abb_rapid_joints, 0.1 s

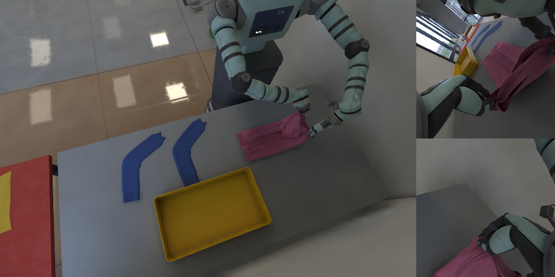R joints 77 20 -81 77 103 -48 -10, 443 114 115, 0 1 -100, 4 100 1, 0, tips 15 37 102, 17 49 105, 3 47 104. L joints 71 38 -75 60 129 -57 -52, 587 108 117, 14 1 -99, -9 100 -1, 0, tips 15 -37 103, 18 -50 106, 3 -41 103. Torso joints 314. Base. Camera 790 -562 998, -36 16 -92, 31 95 4
T_ROB_R: MoveAbsJ [76.7,20.1,-81.3,76.8,103.4,-48.0,-10.2], vmax, fine, tool0;
T_ROB_R: g_MoveTo 0.0;
T_ROB_R: Set_thumb [14.6,36.6,102.3];
T_ROB_R: Set_index [17.1,48.6,105.2];
T_ROB_R: Set_middle [2.9,47.0,104.4];
T_ROB_L: MoveAbsJ [71.4,38.3,-74.7,59.8,129.1,-56.7,-52.5], vmax, fine, tool0;
T_ROB_L: g_MoveTo 0.0;
T_ROB_L: Set_thumb [15.5,-37.1,102.6];
T_ROB_L: Set_index [18.0,-49.6,105.8];
T_ROB_L: Set_middle [3.1,-41.2,102.9];
Set_torso [313.7];
Set_base [0.0,0.0,0.0];

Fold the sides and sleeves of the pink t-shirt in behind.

T_ROB_R: MoveAbsJ [77.0,23.6,-80.6,80.9,104.2,-48.2,-9.6], vmax, fine, tool0;
T_ROB_R: Set_thumb [16.5,60.4,89.0];
T_ROB_R: Set_index [16.5,27.7,95.1];
T_ROB_R: Set_middle [4.0,38.4,99.7];
T_ROB_L: MoveAbsJ [73.8,38.2,-76.1,61.7,127.5,-56.0,-48.8], vmax, fine, tool0;
T_ROB_L: Set_thumb [16.7,-61.3,88.8];
T_ROB_L: Set_index [16.2,-27.1,94.7];
T_ROB_L: Set_middle [4.0,-36.4,99.8];
